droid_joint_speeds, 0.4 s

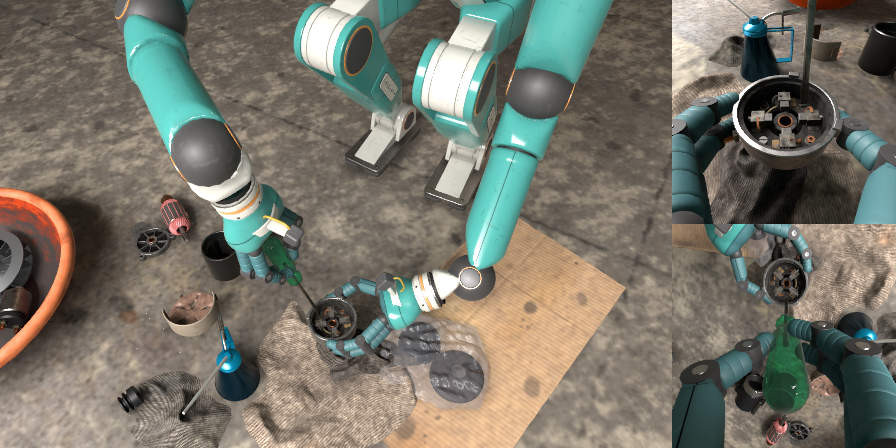R joints 89 27 -49 81 58 -90 61, 527 22 248, -19 17 -97, 98 1 -19, 12, tips 0 -16 145, 12 11 146, -12 17 145. L joints 43 1 19 60 86 -51 -32, 497 80 76, 57 -72 -39, -79 -61 -3, 73, tips 0 47 145, 12 -43 147, -12 -43 147. Torso joints 18. Camera 828 325 846, -51 -36 -78, -54 84 -4

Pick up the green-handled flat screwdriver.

[-0.01, 0.01, 0.02, -0.01, 0.00, 0.00, 0.04, 1.00, 0.000, 0.000, 0.000, 0.000, 0.000, 0.000, 0.000, 0.000, 0.000, 0.00, 0.00, 0.00, 0.00, 0.00, 0.00, 0.00, 0.54, 0.000, 0.000, 0.000, 0.000, 0.000, 0.000, 0.000, 0.000, 0.000, 0.000]
